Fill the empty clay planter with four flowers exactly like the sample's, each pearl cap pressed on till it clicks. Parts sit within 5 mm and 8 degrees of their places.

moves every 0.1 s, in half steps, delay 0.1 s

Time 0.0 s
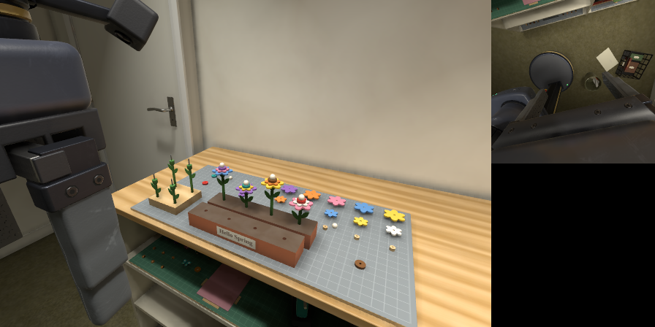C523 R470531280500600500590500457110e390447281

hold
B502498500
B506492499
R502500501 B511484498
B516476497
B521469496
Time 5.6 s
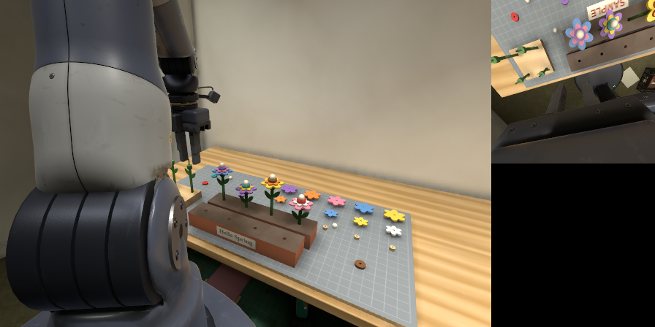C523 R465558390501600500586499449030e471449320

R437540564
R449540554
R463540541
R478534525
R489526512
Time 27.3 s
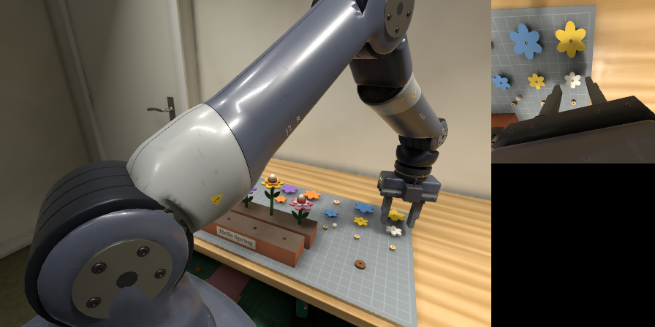C523 R595594374500600500596500473048e537488336

hold
hold
R498512499
R498524499
R498526499
R498520499
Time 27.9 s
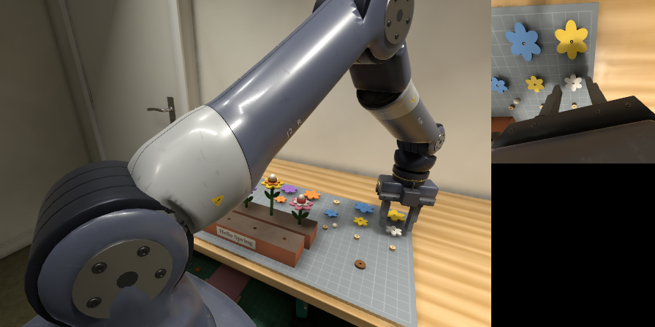C523 R594598374500600500596500473048e538489336

hold
hold
R499498497500500500481
hold
hold
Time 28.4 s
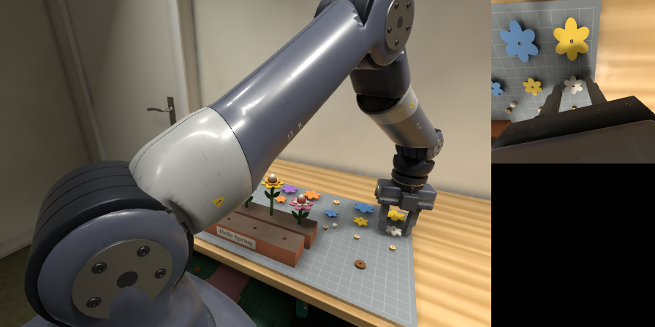C523 R594600374499600500596501473044e539491337

R498498499
hold
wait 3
R498478499
R493458501
R474438502
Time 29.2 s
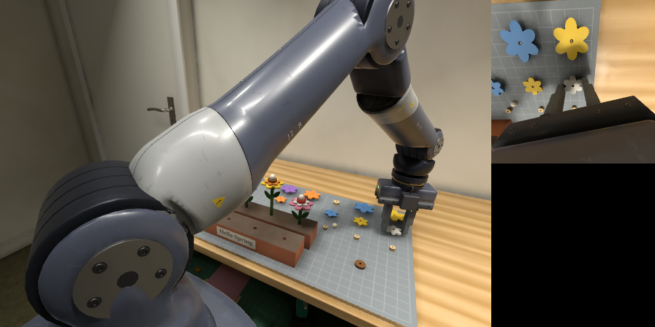C523 R594599374499600500596500473035e538490337

R455430504
R437426508
R423432509
R413436511
R409444511
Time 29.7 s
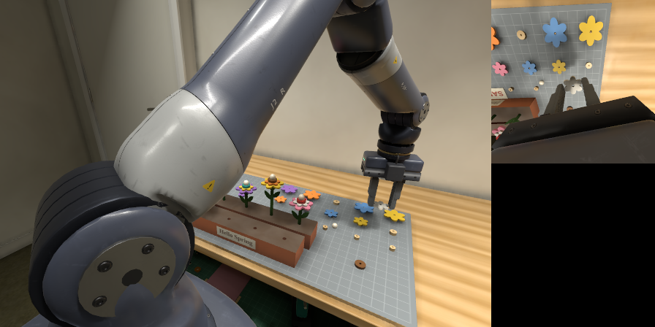C523 R581580376500600500596500473035e526474334

R405450513
R403454512
R401458511
R400462513
R400464515
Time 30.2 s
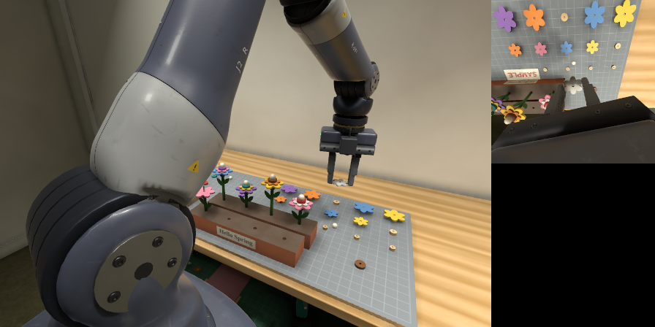C523 R555567379500600500596500473035e508460330

R398466514
R399470512
R398474514
R398476514
R398480514
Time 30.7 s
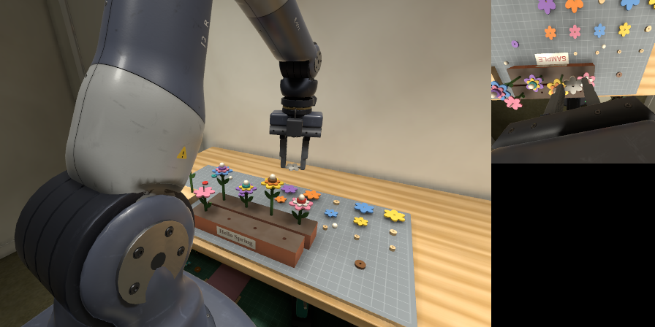C523 R527559383500600500596500473035e491452324

R396484513
R393488514
R395492515
R396500513
R403510512
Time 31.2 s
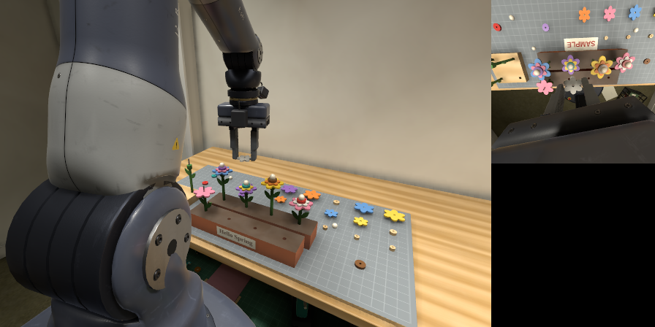C523 R498555387500600500596500473035e480449320

R410520512
R431532511
R451538508
R476536503
R489530499
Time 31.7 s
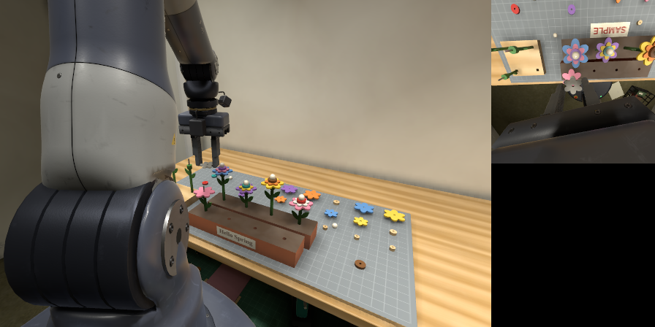C523 R476561390500600500596500473035e474450324

R498516499
hold
R501498498
hold
hold
hold
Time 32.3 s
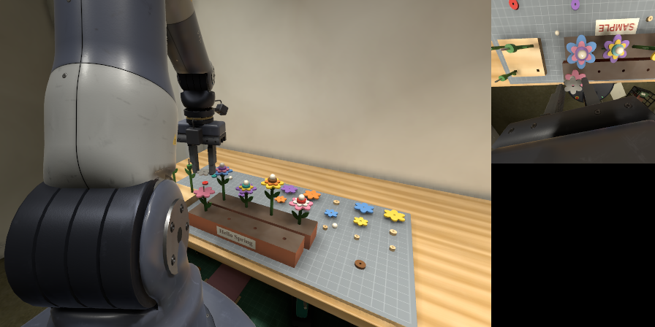C523 R475566390499600500596501473035e474451327

R503500499
R504500497
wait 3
R498512487
R496524478
R497528480501500498500
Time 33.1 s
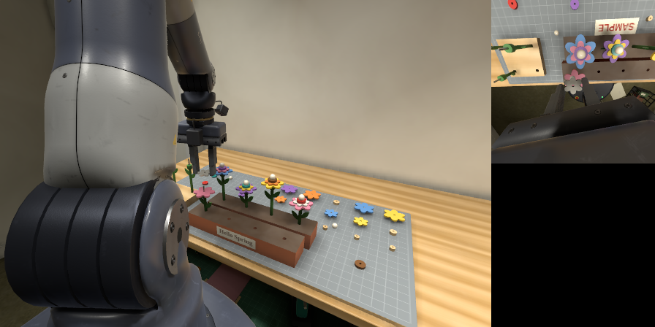C523 R475567389499600500596501473035e474451327

R498526490
R498520495
R501516498
R501518498
R501522498
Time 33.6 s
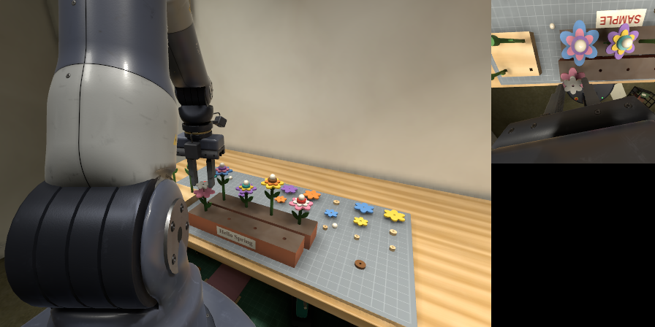C523 R474573386500600500596500473035e473452330

R501516498
R501508498
R501502498
hold
hold
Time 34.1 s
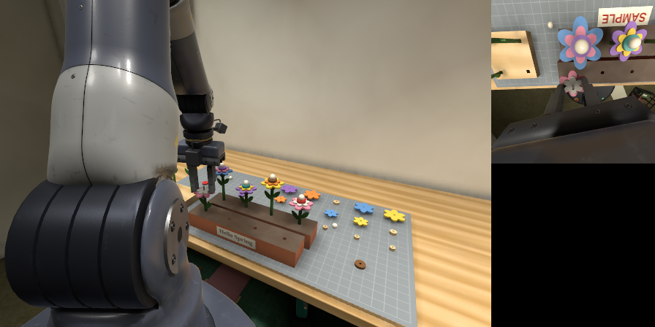C523 R474577386500600500596500473035e473454333

R501498498500500500510
hold
hold
hold
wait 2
R501480498
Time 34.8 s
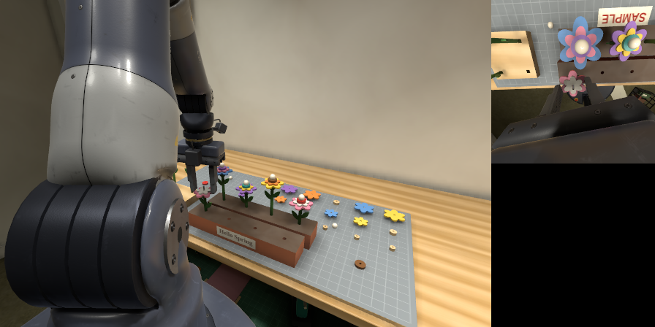C523 R474577386500600500596500473045e473454333

R500458500500502500488
R500438509500508500500
R497430523500514500500
R492440550500524500500
R488460575499532502500
